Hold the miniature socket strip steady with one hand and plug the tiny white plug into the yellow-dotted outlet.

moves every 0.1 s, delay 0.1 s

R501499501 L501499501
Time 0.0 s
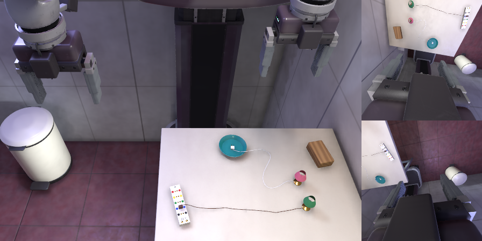C549 R447606353500600501400500502094e462503404 L554605370500600501400500501094e563494413

L500502502
L498508502501500500488
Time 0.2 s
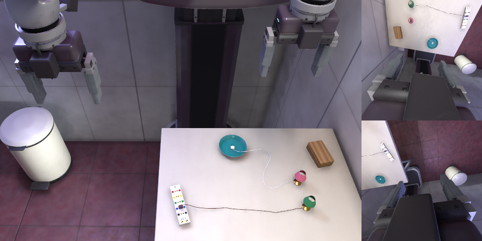C549 R447606353500600501400500502094e462503404 L554606370500600501400500501094e563494413

R500499501 L494517504
L491526506502501500487
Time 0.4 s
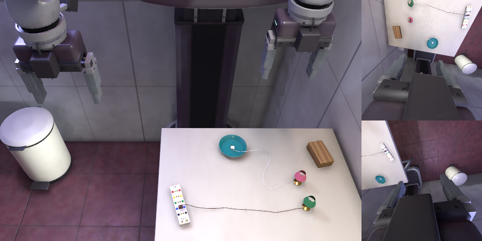C549 R447606353500600501400500502094e462503404 L553608370500600502400500501082e562495412

L488534507503501500500
L485541507504501500488
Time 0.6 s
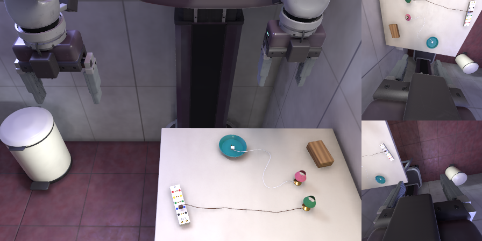C549 R447606353500600501400500502094e462503404 L551615371500600504400500502069e560498408

L484544509504501500500
L485545509504501501487
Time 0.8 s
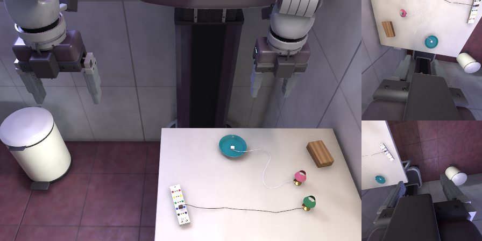C549 R447606353500600501400500502094e462503404 L547625373501600507400501503057e556504402

L485545509504501501500
L485545509503501500488
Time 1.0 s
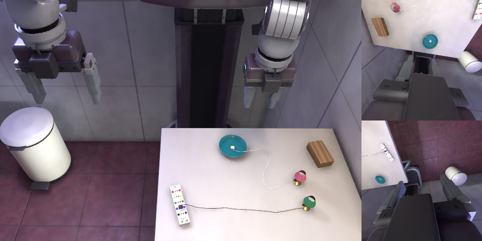C549 R447606353500600501400500502094e462503404 L544635375501599511400500503044e553512397

L485544508503501500500
L485544508504501501493
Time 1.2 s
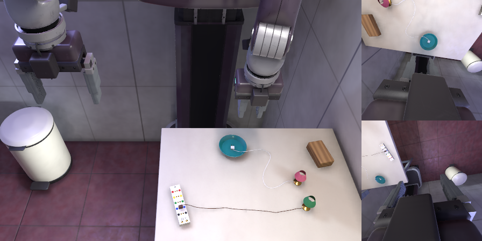C549 R447606353500600501400500502094e462503404 L540645376502599514400501504032e548520392

L487542507503501501500
L490538506502501501500
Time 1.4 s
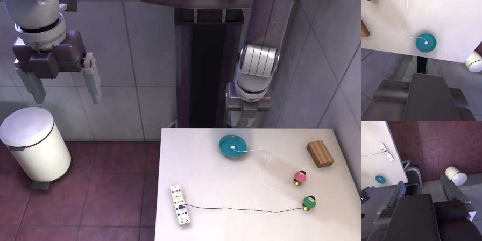C549 R447606353500600501400500502094e462503404 L537655378502598517400501505025e545530389

L494533504
L497526502
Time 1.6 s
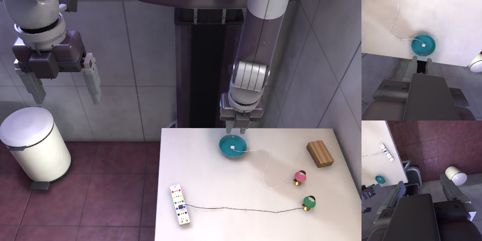C549 R447606353500600501400500502094e462503404 L535663379502598519400501505025e542538387

L499519501
L500511501
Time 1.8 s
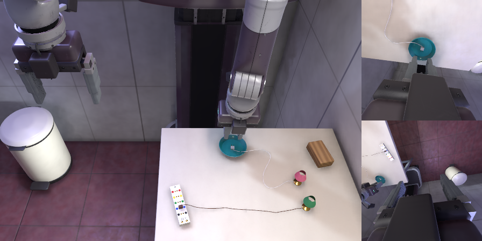C549 R447606353501600501400500502094e462503404 L534669379502598519400500506025e541544386

L501505501
hold
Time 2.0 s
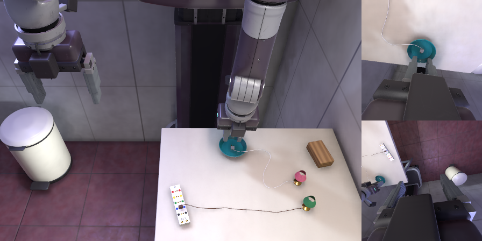C549 R447606353501600501400501502094e462503404 L534671379501598519400500505025e540547386

L501500500500500500500
hold
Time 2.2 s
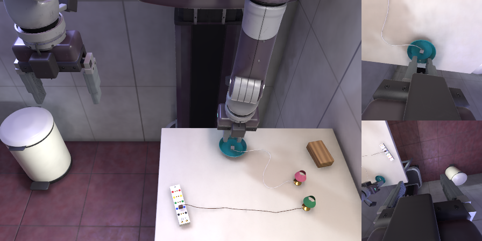C549 R447606353501600501400501502094e462503404 L534671379501598519400500505025e541547385

hold
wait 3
L501498502
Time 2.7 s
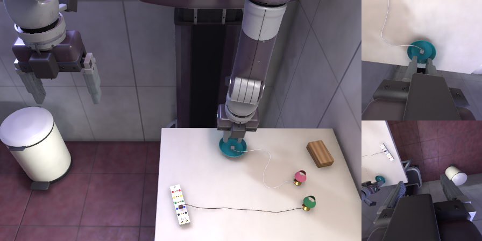C549 R447606353501600501400501502094e462503404 L534671379501598519400500505025e541547385

hold
hold
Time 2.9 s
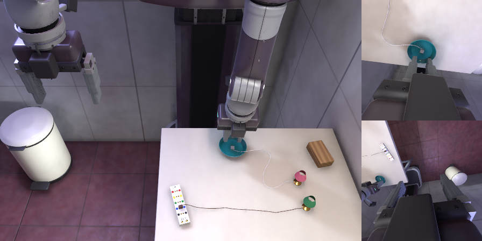C549 R447606353501600501400501502094e462503404 L534671379501598519400500505025e541547385

L501500501500500500491
L502501501
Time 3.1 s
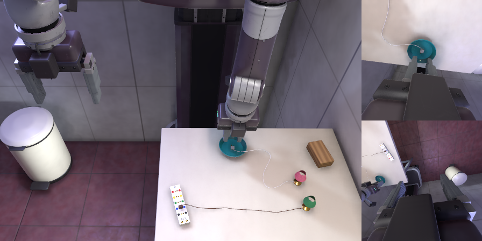C549 R447606353501600501400501502094e462503404 L534671379501598519400500505025e541547385

L502502500
L502503500500501501500
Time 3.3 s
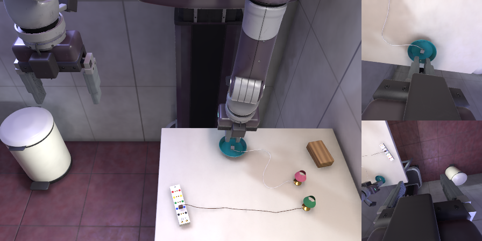C549 R447606353501600501400501502094e462503404 L535671379501598519400500505016e541547385

L502504500
L502505501500501500500
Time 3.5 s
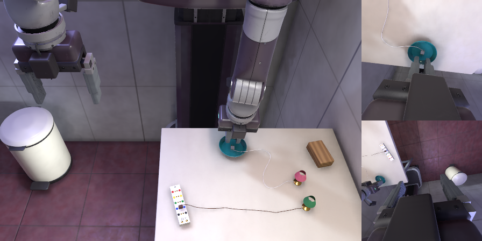C549 R447606353501600501400501502094e462503404 L535672379501598519400500506016e541548385

L501505501
L501505501
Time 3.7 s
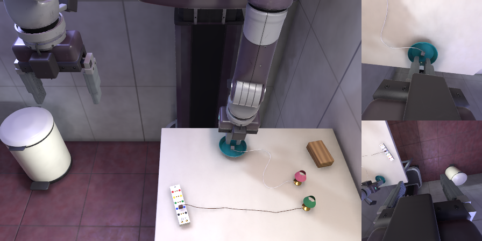C549 R447606353501600501400501502094e462503404 L535674379501598519400500507016e541549385

L501504501
L501503500
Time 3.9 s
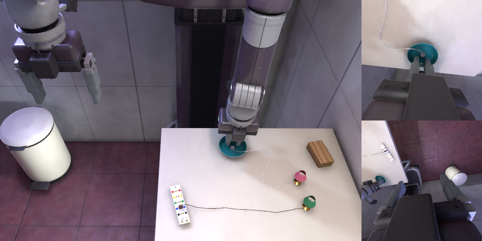C549 R447606353501600501400501502094e462503404 L535675379501598519400500507016e541550385

hold
L501501501
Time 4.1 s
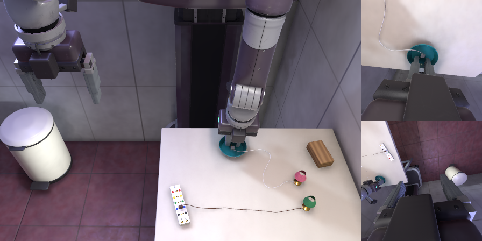C549 R447606353501600501400501502094e462503404 L535676379501598519400500507016e541551385

hold
L501501501
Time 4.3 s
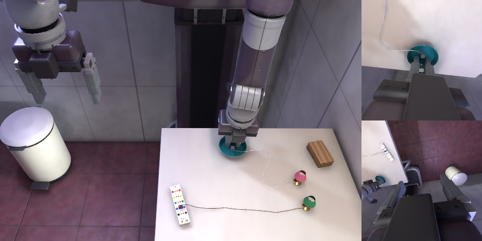C549 R447606353501600501400501502094e462503404 L535676379501598519400500507016e541552384

L501501501
L501499501
